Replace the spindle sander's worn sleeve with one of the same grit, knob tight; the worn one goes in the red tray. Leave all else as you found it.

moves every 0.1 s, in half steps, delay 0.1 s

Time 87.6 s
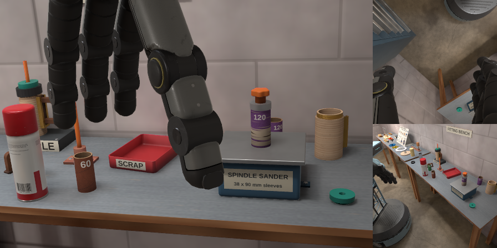C517 R489529345500600500447500585152t500408676i530590678m500590678r470590678e406380355

hold
B505500500
B517500500
B532500500
B545500500
B552500500
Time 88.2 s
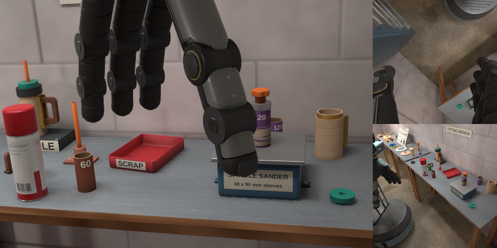C517 R497529350501600500447500585152t500408676i530590678m500590678r470590678e412380359

B554500500
B551500500
B543500500
B529500500
B513500500
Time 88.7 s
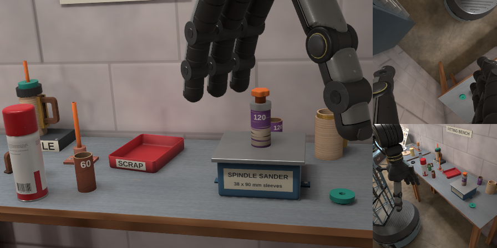C517 R518530363500600500447500585152t500408676i530590678m500590678r470590678e435380374

hold
hold
hold
hold
hold
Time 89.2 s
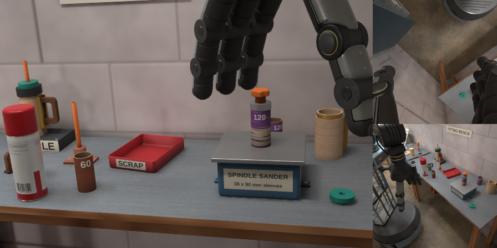C517 R521529364500600500447500585152t500408676i530590678m500590678r470590678e438380375

hold
Ri500505498r500505498
Ri500516492r500516492
Ri500522488r500522488
Ri500523486r500523486
Ri500516489r500516489
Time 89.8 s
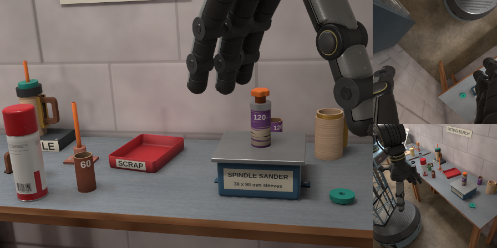C517 R520529364500600500447500585152t500408676i530600674m500590678r470600674e438380375

Ri500513490r500513490
Ri500509493r500509493
hold
R500500502500502500500t500502500m500499500
R501502512500510500500t500505500m500495500
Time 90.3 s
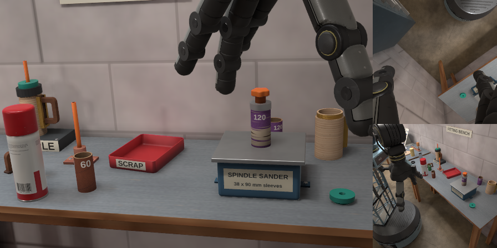C517 R520529364500600500447500585152t500407676i530625657m500590678r470625657e438380375

R502504524500522500500t500508500m500492500
R505506551500532500500t500510500m500490500
R507510577500536500500t500510500m500490500
R507512593498536500500t500509499m500490499
R509512601500536500500t500507499m500490499
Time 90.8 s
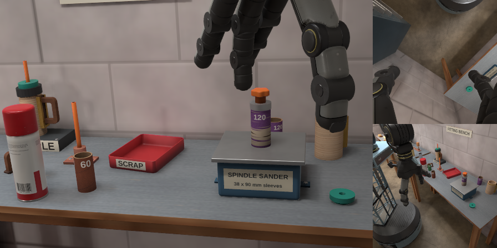C517 R521531375500600500467500595136t500419676i530625657m500578679r470625657e439381382

R510512605500536500500t500506500m500490500
R510514605500536500500t500506500m500490500
R510516607500536500500t500507500m500489500
R508514605500536500500t500508500m500489500
R508512605500538498500t500509500m500488500
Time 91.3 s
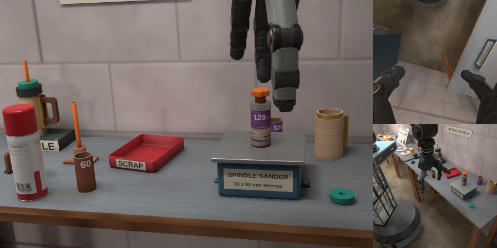C517 R524534401500600500499500600113t500427676i530625657m500564678r470625657e443384398

R508514605500538498500t500509500m500488500
R510514605502536498500t500509500m500488500e506522569
R510514605502536500500t500509500m500489500
R508514605500536500500t500509500m500495500
R508514605500536500500t500509500m500495500
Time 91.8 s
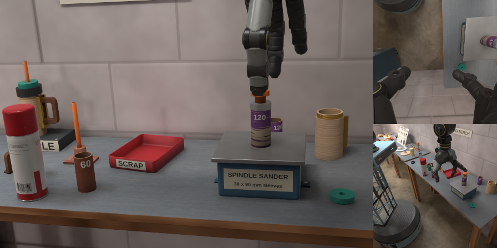C517 R527538432500600500537500593081t500440676i530625657m500545678r470625657e445390417

R508514605500536498500t500509500m500495500
R508514605500536498500t500510500
R508514605502536498500t500511500
R510514603502536500500t500502499i500499500m500495499r500499500
R509514595500538500500t500511498i500497503m500482496r500497503
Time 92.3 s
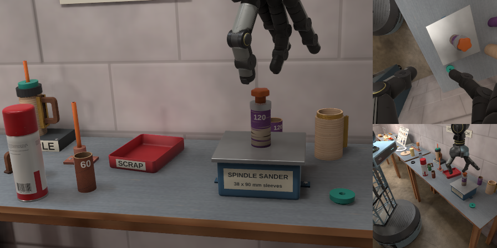C517 R529542462500600500567500574061t500453676i530625657m500538678r470625657e445399435

R508512587500538498500t500502500i500500499m500501500r500500499
R506508565502536498500t500503500i500501499m500501501r500501499
R502504538502534498500t500501501m500510502
R503502516500522498500t500501500
hold
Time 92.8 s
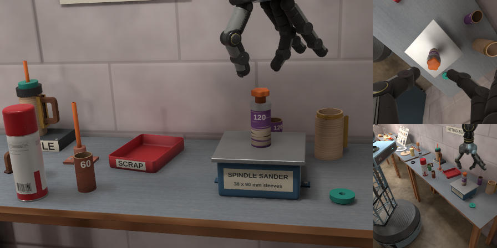C517 R531545482500600500589500546052t500459676i530621660m500535678r470621660e444408449

hold
R500498498502500500500
hold
R500500500500502500500
R500500500500524500500e491508515
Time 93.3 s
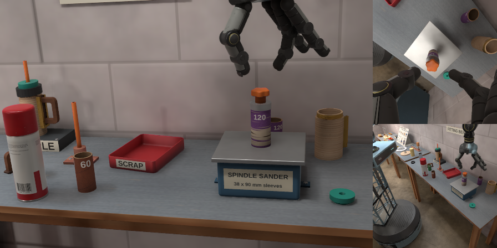C517 R531545482500600500590500543055t500460676i530621660m500538678r470621660e444408449

R500500500500550500500
R500500500500572500500
R500500500500588500500
R500500498500594500500
R500500500500594500500
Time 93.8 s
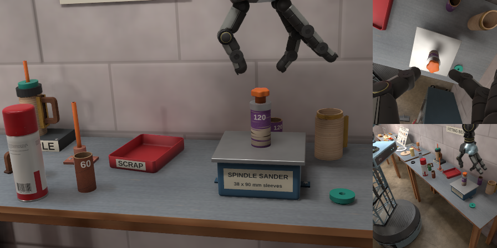C517 R531545482500600500600500501055t500460676i530621660m500538678r470621660e440411455

R498500500500592500500e476520540
R500500500498592498500
R500500500498592498500
R500500500500592500500
R500500498500590500500
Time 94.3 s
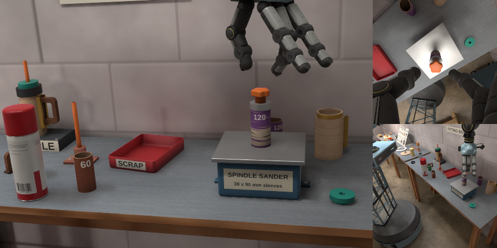C517 R531545482500600500556500417055t500460676i530621660m500538678r470621660e434416465

R500500500500588500500
R500500500500590500500e481528532
R500500500500590500500
R500500502498588498500
R500500500498582500500
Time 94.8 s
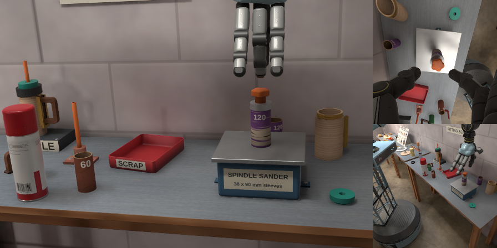C517 R531545482500600500473500404055t500460676i530621660m500538678r470621660e430423474

R500500500500568500500
R502500498500548500500
R500500498500522500500
hold
hold
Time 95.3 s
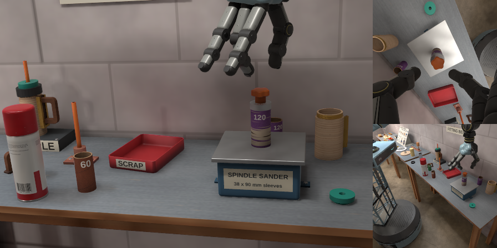C517 R531545482500600500427500431055t500460676i530621660m500538678r470621660e427428478

hold
R498508498t500503500m500497500
R496518496t500505500m500495500
R497532494m500495500e501516510
R495540491t500501500m500499500
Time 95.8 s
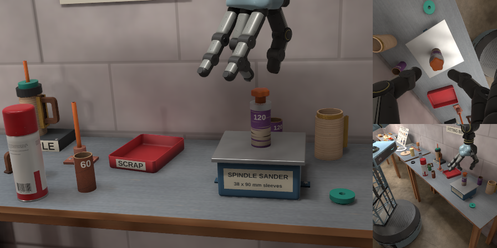C517 R531548482500600500428500431049t500462676i530621660m500535678r470621660e427428478

R495538493t500507499i500502498m500489498r500502498
R498530496t500501500i500503497m500499500r500503497
R500522498t500504499i500503497m500494499r500503497
R500518500t500500501i500505496m500503501r500505496
R500510500
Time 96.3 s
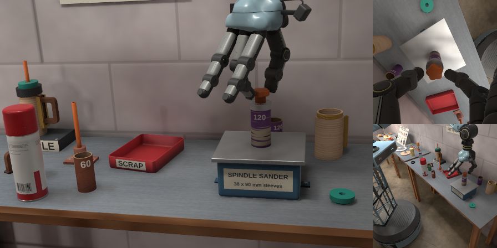C517 R530557481500600500428500431039t500466675i530620661m500529677r470620661e429433480

hold
hold
Rt500502500m500498500
Rt500506500m500495500
hold
Rt500506500m500495500
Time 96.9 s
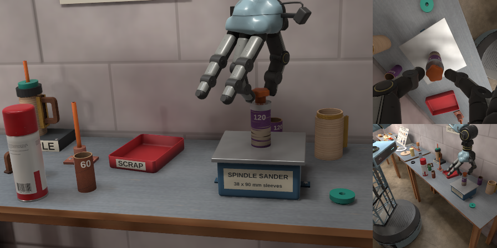C517 R530558481500600500428500431036t500469676i530625657m500528678r470625657e429433480

Rt500506500m500495500
Rt500506500m500495500
Rt500505498i500499501m500493498r500499501
Rt500515494i500496504m500478491r500496504
Rt500524489i500493506m500465483r500493506
Rt500527488i500491507m500461481r500491507
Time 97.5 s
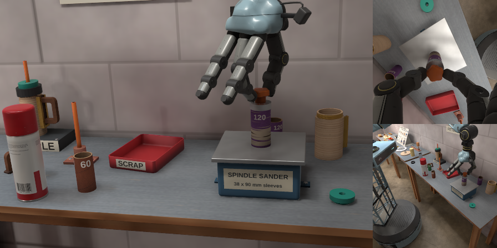C517 R530558481500600500428500431027t500474676i530623659m500524678r470623659e429433480

Ri500490508m500461481r500490507
R500498498500490500500i500493505r500493505
R500498498500480500500
R500496498500468500500i500498501r500501499
R500496498500456500500i500497502
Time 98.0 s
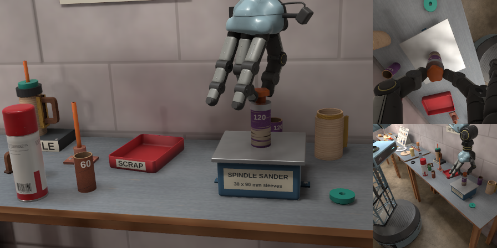C517 R530558481499600500433499426025t500475676i530609669m500524677r470606671e430433480

R500498498502440500500i500495503r500503498e507482485
R500498498502428500500
R500498498500418500500
R502498498500414500500i500497501r500503498
R502498500500412500500
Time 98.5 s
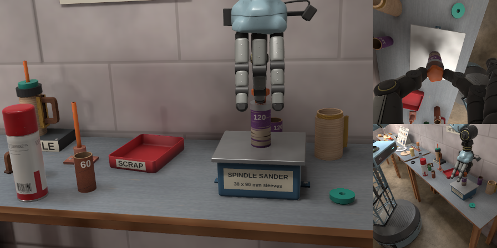C517 R530558481500600500495500400025t500475675i530604672m500524677r470605672e433428475

R502498500502410500500i500497502
R504498500502408500500i500495502e519476468
R504498500500408500500
R504498500500408500500i500498501
R504498502502406500500i500497501
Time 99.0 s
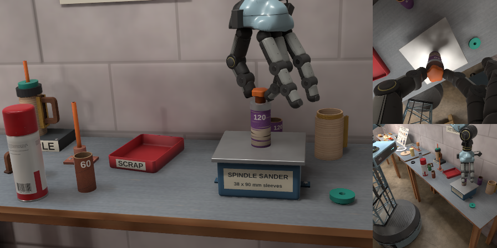C517 R530558480500600499573499432025t500475675i530597675m500524677r470605672e438421466

R504498502502406500500
R504498502500406502500
R504498504500406502500e523488468
R502498504502406500500
R502498504502404500500
